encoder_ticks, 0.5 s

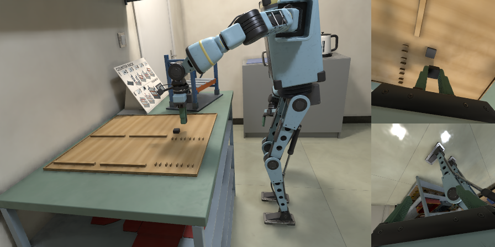R joints -16 8 28 52 64 -60 61, 27 -334 513, 17 52 -83, -77 60 22, 110. L joints 101 64 -122 69 -77 63 4, 457 561 909, 0 0 -100, 5 -100 0, 24. Torso joints 513. Base. Camera 196 1519 1271, 24 -90 -36, -97 -22 -10
1860,2134,2369,2645,2771,1364,2738,110,3200,2773,663,2829,1170,2768,2095,24,513,0,0,2048

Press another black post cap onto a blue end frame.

1860,2134,2368,2647,2771,1363,2739,110,3303,2721,687,2924,1144,2872,2436,0,513,0,0,2048
